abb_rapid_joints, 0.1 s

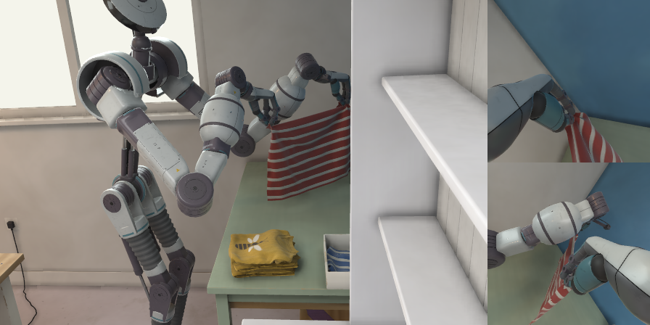R joints 56 23 -45 136 42 -89 27, 487 98 1162, 16 19 -97, 62 75 24, 0, tips 21 53 151, 36 60 153, 6 65 153. L joints 47 13 -2 107 -27 -100 33, 751 411 1161, 21 25 -95, -60 -73 -33, 0, tips 22 -52 152, 32 -67 154, 5 -64 152. Torso joints 549. Base. Camera 907 -1690 1685, -26 90 -35, 96 26 -7
T_ROB_R: MoveAbsJ [55.9,23.1,-45.4,136.0,41.9,-88.6,27.1], vmax, fine, tool0;
T_ROB_R: g_MoveTo 0.0;
T_ROB_R: Set_thumb [20.5,52.9,151.4];
T_ROB_R: Set_index [35.6,59.7,153.5];
T_ROB_R: Set_middle [6.3,64.7,153.3];
T_ROB_L: MoveAbsJ [47.1,13.4,-1.8,107.5,-27.0,-100.5,33.1], vmax, fine, tool0;
T_ROB_L: g_MoveTo 0.0;
T_ROB_L: Set_thumb [21.7,-51.6,152.0];
T_ROB_L: Set_index [31.7,-67.1,153.8];
T_ROB_L: Set_middle [5.5,-63.9,152.1];
Set_torso [549.5];
Set_base [0.0,0.0,0.0];

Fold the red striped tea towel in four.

T_ROB_R: MoveAbsJ [55.9,23.1,-45.4,136.0,41.8,-88.7,27.2], vmax, fine, tool0;
T_ROB_R: Set_thumb [25.4,76.8,140.7];
T_ROB_R: Set_index [28.6,45.5,146.1];
T_ROB_R: Set_middle [6.6,56.9,149.6];
T_ROB_L: Set_thumb [24.9,-77.1,141.1];
T_ROB_L: Set_index [29.3,-49.6,145.8];
T_ROB_L: Set_middle [6.2,-59.1,149.8];
